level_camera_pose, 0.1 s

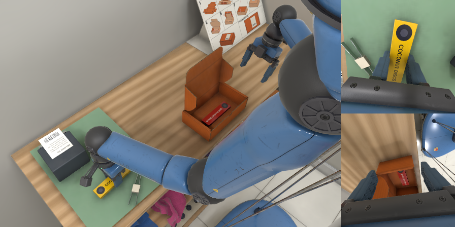R 308 749 812, -26 96 -12, 63 7 -78, 94. L -198 856 424, 0 100 0, -75 0 67, 36. Base. Camera 890, -1 78 63, 100 1 0
R577687453474596488563507422094 L450714356500600500425500567036 B500500500

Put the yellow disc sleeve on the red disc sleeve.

R577687453473596488563508422094 L452706355500600500425500567032
